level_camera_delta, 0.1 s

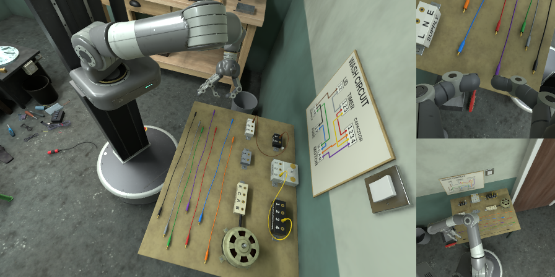R 148 665 671, -3 85 -53, -100 -6 -3, 15, tips 0 -20 158, 30 124 157, 0 18 160, -30 125 157. Base. Camera 760, 9 84 54, 99 -11 0

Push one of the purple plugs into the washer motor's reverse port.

R478519510514513500499t500499499i500500500m500501500
